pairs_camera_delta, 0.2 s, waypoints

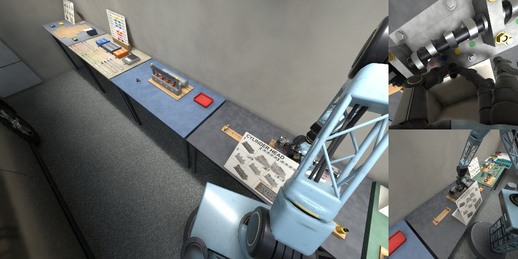R 606 163 866, 0 60 80, 32 76 -57, 18, tips 0 -22 175, 30 98 175, 0 19 178, -30 96 176. Base. Camera 937, 0 -57 -82

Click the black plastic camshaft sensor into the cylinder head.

position x=+0 y=+9 z=+13 rotation rx=+0.1 ry=+0.1 rz=+0.0 grip=-15 thumb thumb_x=+0 thumb_y=+27 thumb_z=-13 index index_x=+0 index_y=+0 index_z=+0 middle middle_x=+0 middle_y=-44 middle_z=-25 ring ring_x=+0 ring_y=+0 ring_z=+0 | base forward=+0 left=+0 turn_left=+0.0
